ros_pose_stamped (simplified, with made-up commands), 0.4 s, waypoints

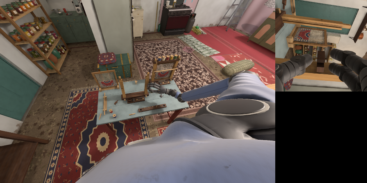R 647 -396 224, 63 78 4, -7 1 100, 32, tips 0 -28 177, 15 27 178, -15 27 178. Base. Head -23 53. Camera 122 -39 995, 54 -23 -81, -40 -92 0
pose: {position: {x: 0.6470, y: -0.3962, z: 0.2239}, orientation: {x: 0.211, y: 0.659, z: 0.673, w: 0.262}}
gripper: {position: 0.0325}
thumb: {thumb_x: 0.0000, thumb_y: -0.0284, thumb_z: 0.1769}
index: {index_x: 0.0152, index_y: 0.0267, index_z: 0.1780}
middle: {middle_x: -0.0152, middle_y: 0.0265, middle_z: 0.1782}
base: {forward: 0.0000, left: 0.0000, turn_left: 0.000}
head: {pan: -0.407, tilt: 0.933}

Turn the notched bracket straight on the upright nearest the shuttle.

pose: {position: {x: 0.6464, y: -0.3966, z: 0.2241}, orientation: {x: 0.211, y: 0.660, z: 0.672, w: 0.261}}
gripper: {position: 0.0254}
thumb: {thumb_x: 0.0000, thumb_y: -0.0224, thumb_z: 0.1769}
index: {index_x: 0.0152, index_y: 0.0217, index_z: 0.1780}
middle: {middle_x: -0.0152, middle_y: 0.0215, middle_z: 0.1782}
base: {forward: 0.0001, left: 0.0000, turn_left: 0.000}
head: {pan: -0.405, tilt: 0.933}
